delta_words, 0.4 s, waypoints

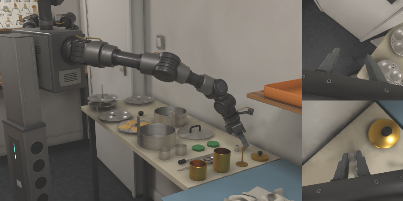R 409 620 1445, 47 88 1, 2 0 -100, 18. L -448 377 2328, 25 91 34, 81 0 -58, 60. Base. Camera 1455, 0 28 96, 100 1 0

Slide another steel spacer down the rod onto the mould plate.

R left 43 up 125 away 20 ccw 6 close 18 L left 1 tipaway 0 B500500500
